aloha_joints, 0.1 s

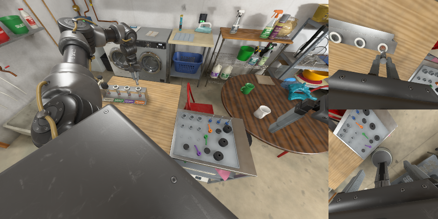R joints 158 15 -126 125 -40 46 -160, 367 -123 1359, 0 0 -100, 0 -100 0, 110. L joints 108 67 -125 71 -75 13 -51, 465 645 1086, 0 -1 -100, 58 -82 0, 18. Torso joints 900. Base. Head 42 53. Camera 105 50 1587, 45 40 -80, 66 -75 0
[1.884, 1.169, -2.175, 1.234, -1.315, 0.223, -0.898, 0.17, 2.758, 0.263, -2.192, 2.187, -0.693, 0.802, -2.786, 1.00, 0.900, 0.000, 0.000, 0.000, 0.726, 0.924]

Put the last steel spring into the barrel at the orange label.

[1.845, 1.170, -2.174, 1.224, -1.276, 0.218, -0.900, 0.12, 2.759, 0.264, -2.192, 2.189, -0.693, 0.802, -2.785, 1.00, 0.900, 0.000, 0.000, 0.000, 0.726, 0.924]
